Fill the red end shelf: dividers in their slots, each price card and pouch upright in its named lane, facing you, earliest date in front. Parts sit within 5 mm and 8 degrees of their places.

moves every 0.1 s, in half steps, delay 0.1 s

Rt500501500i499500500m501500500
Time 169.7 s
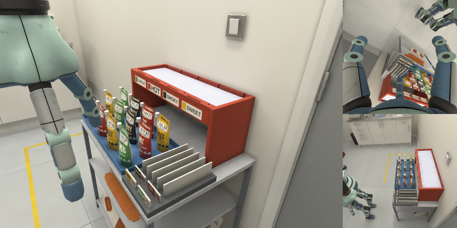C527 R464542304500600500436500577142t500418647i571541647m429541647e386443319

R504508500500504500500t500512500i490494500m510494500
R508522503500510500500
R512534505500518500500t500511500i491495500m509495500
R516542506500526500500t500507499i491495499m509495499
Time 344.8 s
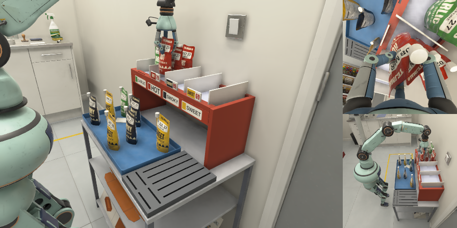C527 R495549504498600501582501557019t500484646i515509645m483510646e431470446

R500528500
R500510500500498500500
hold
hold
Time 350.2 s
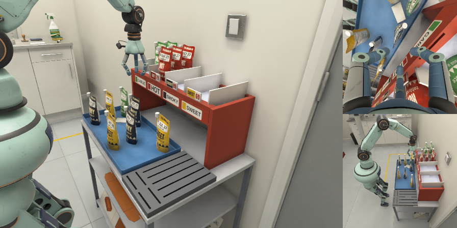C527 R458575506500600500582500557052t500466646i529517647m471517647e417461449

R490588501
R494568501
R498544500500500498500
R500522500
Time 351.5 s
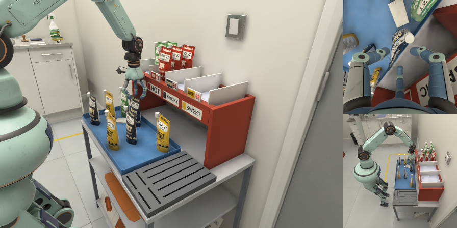C527 R457605507500600500580500560052t500466646i529517647m471517647e423475459

R500556500
R500546500
R500534500
R500518500
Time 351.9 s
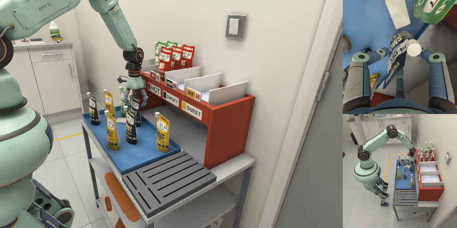C527 R457616507500600500580500560052t500466646i529517647m471517647e426483463

R500506500
hold
hold
Rt500505500i496497500m504497500
hold
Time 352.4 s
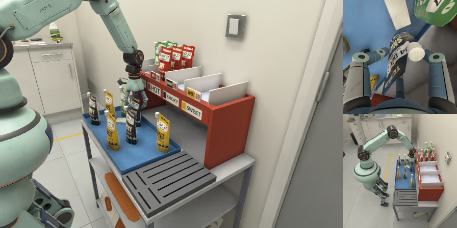C527 R457617507500600500580500560052t500466646i529517647m471517647e427485463

Rt500505500i496497500m504497500
Rt500505500i496497500m504497500
Rt500505500i496498500m504498500
Rt500505500i495498500m505498500
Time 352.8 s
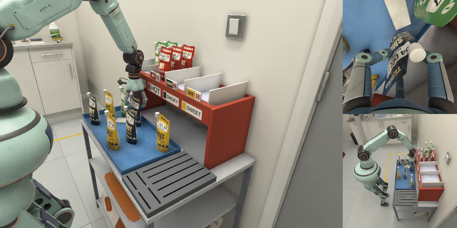C527 R457617507500600500580500560041t500472647i525514647m475514647e427485463

Rt500505500i495497500m505498500
Rt500506500i495497500m505497500
Ri495497499m505497499
Rt500507499i494496499m506496499
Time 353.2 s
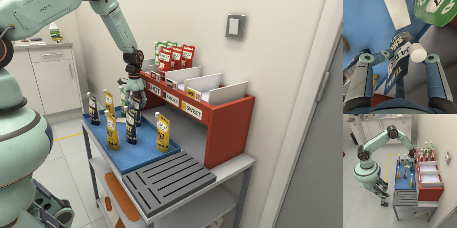C527 R457617507500600500580500560034t500476647i522513648m478513647e427485463

Rt500507499i494496499m506496499
Rt500508499i494496499m506496499
Rt500502499i493496499m507496499
Ri493496499m503499499
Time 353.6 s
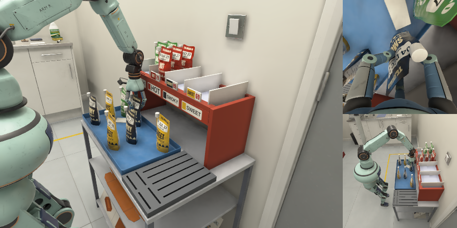C527 R457617507500600500580500560028t500479648i519511648m480511648e427485463

Rt500506498i495497498m505497498
Rt500511496i492495495m509495495
Rt500514495i488493493m513492493
Rt500513495i487492493m514492493
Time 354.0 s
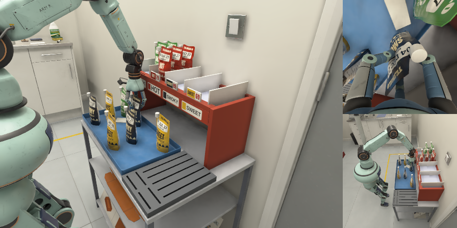C527 R457617507500600500580500560025t500480648i517510648m481511648e427485463

R500496500
R500482500
R500466500
R500444498
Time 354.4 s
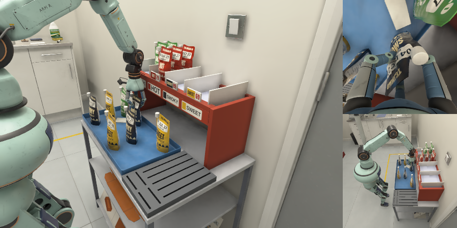C527 R457616507500600500580500560017t500484647i515509646m486509646e426484463

R501424492
R506410480
R509404469
R512404457
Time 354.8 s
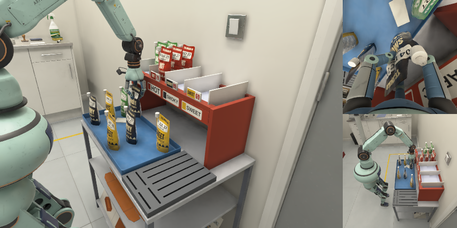C527 R457601505500600500580499560017t500484647i514509646m486509646e423473457

R517406451
R519410450
R521410448
R523414446500500500500
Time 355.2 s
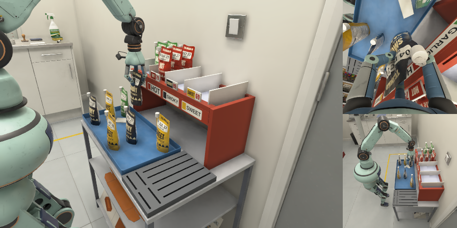C527 R461580495500600500580499560017t500484647i514509646m486509646e419459445

R526416444500500498500
R530418445500502496500
R536416445502502496500
R542420446502500496500
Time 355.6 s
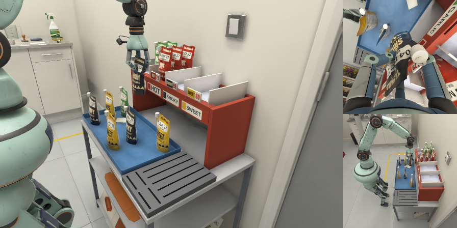C527 R467562483502600502580497560017t500484647i514509646m486509646e414449432

R547424448502500496500
R555426453503502494500
R564432460503502494500
R577444473503502494500
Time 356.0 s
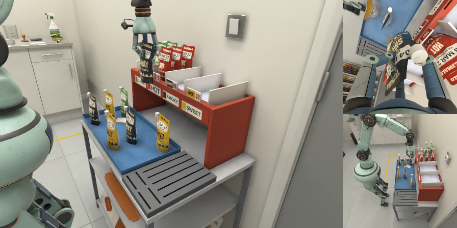C527 R478545471506600505580493559017t500484647i514509646m486509646e411444423

R588460487503502494500
R594480505503502494500
R599494520503502494500
R597510532503502494500
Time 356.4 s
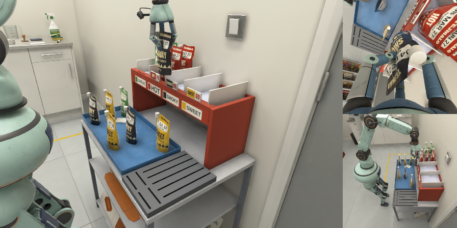C527 R497536468509599507581489558016t500484647i514509646m486509646e419448423

R593520539505500494500
R588528545505500494500
R584534548505502492500
R579538552
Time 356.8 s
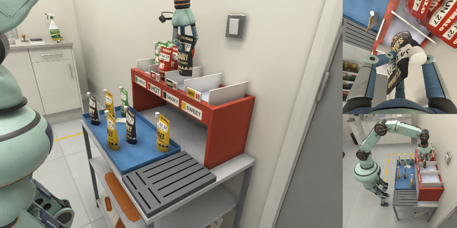C527 R517540477512599509581485557016t500484647i514509646m486509646e434462430

R573540551502500496500
R562542546502500496500
R545534535
R526524521
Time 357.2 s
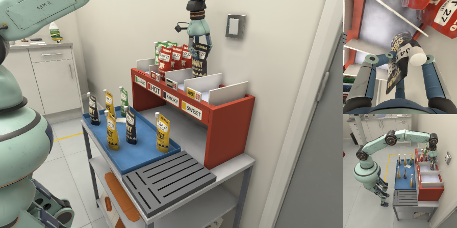C527 R533549487514598510581483556016t500484647i514509646m487509646e448485438

R513520511
hold
R502500502
hold
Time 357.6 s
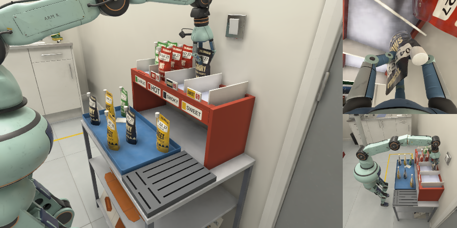C527 R537554490515598511581482556016t500484647i514508646m487509646e452496441

hold
hold
hold
hold
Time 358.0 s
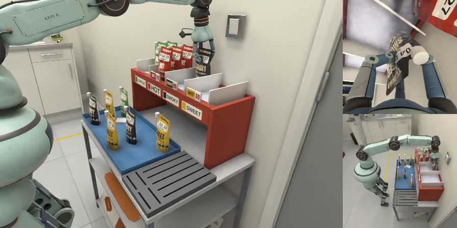C527 R537554491515598511581481556016t500484647i514508646m487509646e452496441

R498502498
R498506498
R498508498
R500510498
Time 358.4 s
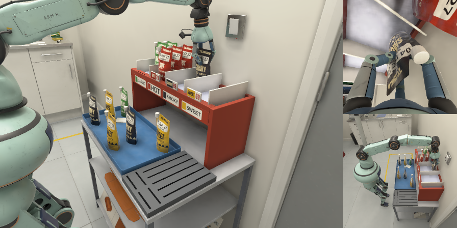C527 R537555490515598511581481556016t500484647i514508646m487509646e452495440

R500506500
Rt500509496
hold
hold
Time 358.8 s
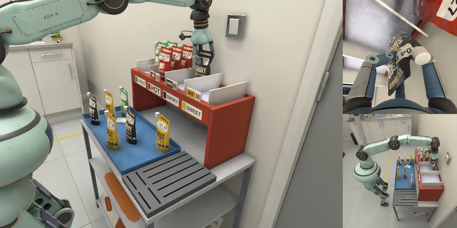C527 R537556490515598511581481556015t500485646i514508646m487509645e452495440

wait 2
R500502500t500506497i492495496m506494496
Rt500496499i502501499m497500499
Rt500485500i512507500m487505501
Rt500483500i515508500m484507501
Rt500484500i515508501m485507501
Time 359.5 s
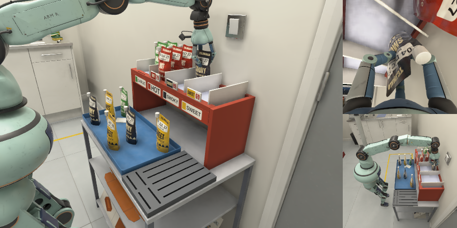C527 R537556490515598511581481556024t500479646i517511646m483511645e452495440

Rt500492500i509505501m491505501
Rt500498500i506503500m497502500
Ri503500500
hold
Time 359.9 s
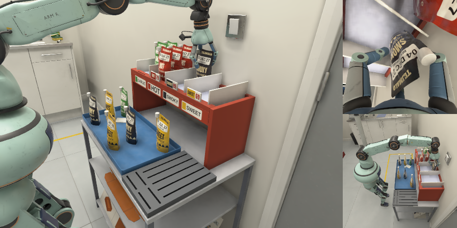C527 R537557490515598511581481556055t500465646i530520647m470518647e452495440

Ri501497500
hold
Ri500496500
hold
Ri499496500
Ri499496500
hold
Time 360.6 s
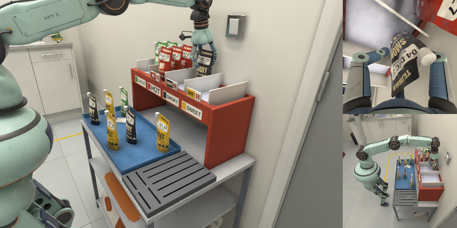C527 R537557490515598511581482556054t500466646i531518646m470518646e452495440

R500496500i499496500m501499500
R504484502
R508468505502500496500i499497500
R508458505503500494500
R506448505505498492500
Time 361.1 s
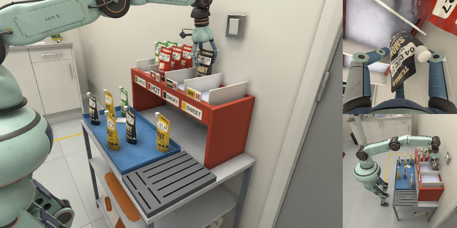C527 R538553491516598511581481556052t500466646i530516647m471517646e452497441

R502446502505498494500
R498446500505500494500i499500500
R498458500i500502500
R492466499
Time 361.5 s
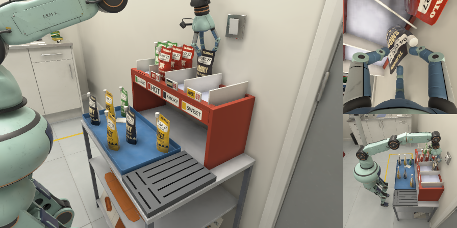C527 R539542491520597514580475555051t500466646i529515647m471517646e451492440

R472476501
R448476501
R420478500498500502500
R401484500498500504500
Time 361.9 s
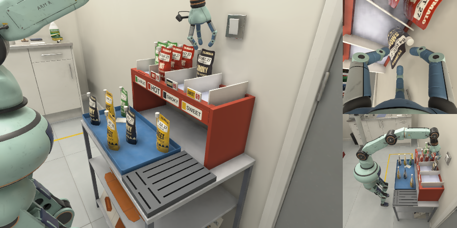C527 R533536492521597515579475555051t500466646i529516647m471517646e444479438

R393490502497500506500
R393496502495500506500
R393504506495500506500
R393510507497500506500
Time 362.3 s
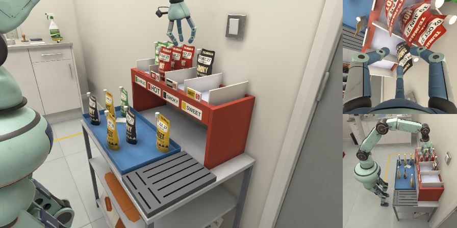C527 R510533492519597513580477556052t500466646i529516647m471517646e428459434

R395514506497500506500
R399518508495500508500
R401526510495500508500
R400532512495500506500
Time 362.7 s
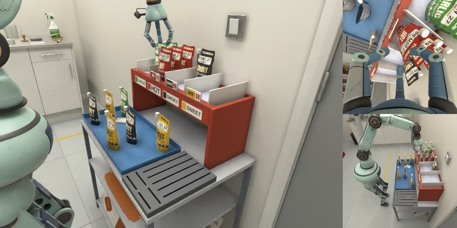C527 R486536493515598510581481556052t500466646i529516647m471517646e415449431

R402538512495500506500
R404542513497500508500
R408548515497498508500
R410552515497498506500
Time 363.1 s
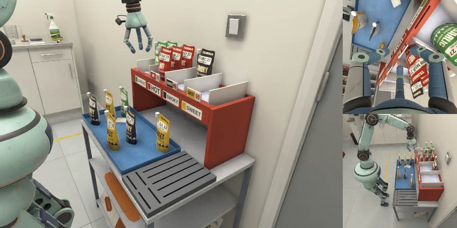C527 R464544495512599508581486556052t500466646i529516647m471517646e406445431

R412556515495500506500
R412558517495500506500
R414562518497500506500
R418564518497500506500
